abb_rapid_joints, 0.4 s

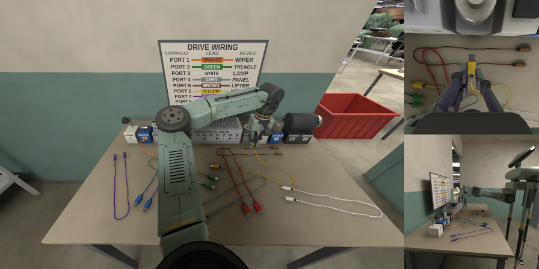R joints -19 102 87 88 -101 -93 -70, 733 -244 82, 2 1 -100, 2 -100 -1, 15. Torso joints 606. Base. Head 0 40. Camera 241 0 545, 77 0 -64, 0 -100 0
MoveAbsJ [-18.7,101.8,87.0,87.6,-100.6,-93.3,-70.5], vmax, fine, tool0;
g_MoveTo 14.6;
Set_torso [605.8];
Set_base [0.0,0.0,0.0];
Set_head [0.0,39.9];

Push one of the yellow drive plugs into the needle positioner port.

MoveAbsJ [-17.0,99.7,89.0,83.2,-98.2,-91.3,-65.8], vmax, fine, tool0;
g_MoveTo 0.3;
Set_torso [604.5];
